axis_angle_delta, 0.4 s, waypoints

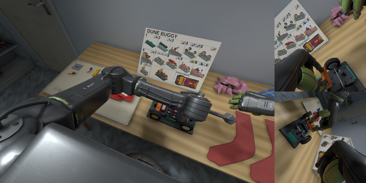R 475 -270 159, 43 17 -89, -7 99 16, 0, tips 21 44 80, 17 48 124, 6 43 75, -10 40 66, -22 39 60. L 413 -98 121, 2 -3 -100, -100 4 -2, 13, tips 15 -24 125, 16 -58 126, 7 -45 64, -10 -42 57, -22 -41 52. Base. Head 22 55. Camera 90 24 626, 53 22 -82, 38 -93 0

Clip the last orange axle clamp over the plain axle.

right position: 0.0 0.0 0.0; rotation: -0.80 -0.55 0.22 0.1; thumb: 0.0 0.0 0.0; index: 0.0 0.0 0.0; middle: 0.0 0.0 0.0; ring: 0.0 0.0 0.0; little: 0.0 0.0 0.0
left position: 0.3 -2.6 -1.3; rotation: -0.71 -0.70 -0.07 0.3; gripper: 0.0; thumb: 0.2 -1.0 -0.2; index: 0.1 0.9 -0.3; ring: 0.0 0.0 0.0; little: 0.1 0.1 0.1
base: 0.0 0.0 0.0
